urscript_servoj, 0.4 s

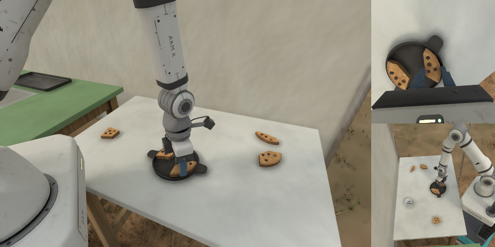R joints -11 38 133 -1 8 19, 423 72 33, 1 0 -100, -13 -99 0, 39. Torso joints 577. Base. Camera 270 -317 469, 34 76 -56, 90 -43 -3
servoj([-0.1953, 0.6703, 2.3273, -0.0107, 0.1373, 0.3328])
rq_move(165)
set_torso([0.577])
set_base([0.000, 0.000, 0.0000])

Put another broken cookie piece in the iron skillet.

servoj([-0.1957, 0.6873, 2.3241, -0.0139, 0.1203, 0.3364])
rq_move(178)
set_base([0.000, 0.000, 0.0001])
